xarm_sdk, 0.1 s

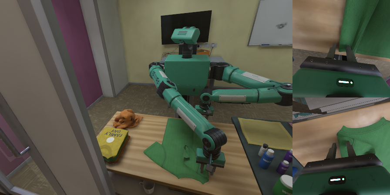R 725 137 823, 0 0 -100, -1 -100 0, 33. L 356 137 827, 0 -1 -100, 0 -100 1, 34. Base. Camera 1181 18 1458, -83 -28 -48, -28 96 -7
right.set_servo_cartesian([725.4, 137.0, 822.9, -180.0, 0.1, -0.4])
right.set_gripper_position(258)
left.set_servo_cartesian([356.0, 137.1, 826.6, 179.7, 0.0, 0.0])
left.set_gripper_position(263)
base.move(0.0, 0.0, 0.0)

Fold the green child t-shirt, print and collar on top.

right.set_servo_cartesian([724.8, 135.4, 821.0, -179.9, 0.1, -0.3])
left.set_servo_cartesian([355.9, 135.2, 825.3, 179.7, 0.0, 0.0])
